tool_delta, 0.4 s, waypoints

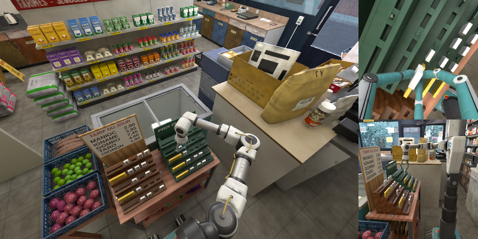R 3 952 535, -5 100 7, 51 8 -86, 10, tips 0 -13 200, 8 6 200, -8 6 200. Base. Camera 1178, 0 76 65, 100 0 0

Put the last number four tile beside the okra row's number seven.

R600515533498500500490t500518494i486486493m513487493 B500500500
